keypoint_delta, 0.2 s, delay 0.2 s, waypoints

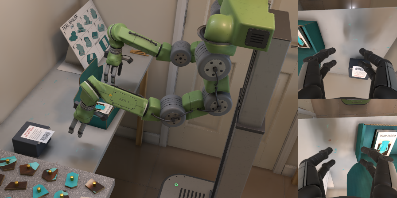R -105 1022 1506, -8 100 2, -26 0 -97, 70, tips 19 -45 146, 18 42 146, -18 42 147, -18 -42 147. L -207 1010 1113, -26 94 22, -31 14 -94, 59, tips 19 37 147, 18 -38 147, -18 -37 147, -18 38 146. Base. Camera 1135, 5 61 79, 100 -7 0

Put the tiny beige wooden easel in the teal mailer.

R528499589501499507499501498t500501500i500502500m500502500r500498500 L500500500499501495501500504t500498500i500501500m500499500r500500500 B500500500
